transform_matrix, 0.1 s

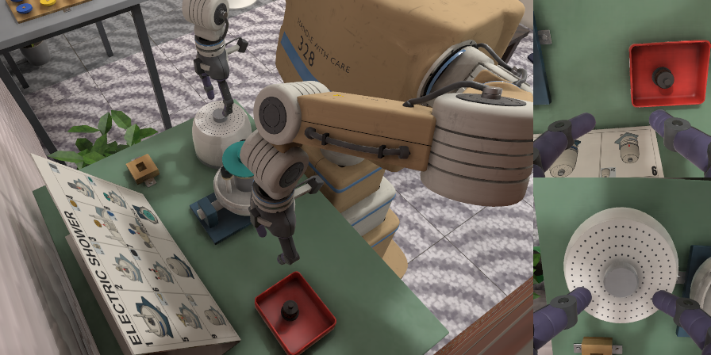R 259 -180 159, 0 0 -100, 0 100 0, 50, tips 0 -34 146, 0 33 147. L 370 203 185, 0 -1 -100, 1 100 -1, 44, tips 0 31 146, 0 -30 146. Base. Camera 565 477 831, -33 -49 -80, -83 56 0
right matrix: -1.000 -0.001 0.002 0.259 -0.001 1.000 0.003 -0.180 -0.002 0.003 -1.000 0.159; gripper: 0.050; thumb: 0.000 -0.034 0.146; index: 0.000 0.033 0.147
left matrix: -1.000 0.006 0.000 0.370 0.006 1.000 -0.007 0.203 0.000 -0.007 -1.000 0.185; gripper: 0.044; thumb: 0.000 0.031 0.146; index: 0.000 -0.030 0.146
base: 0.000 0.000 0.000

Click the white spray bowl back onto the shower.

right matrix: -1.000 0.000 0.002 0.259 0.000 1.000 0.003 -0.181 -0.002 0.003 -1.000 0.155
left matrix: -1.000 0.006 0.001 0.370 0.006 1.000 -0.006 0.203 -0.001 -0.006 -1.000 0.185; index: 0.000 -0.031 0.146
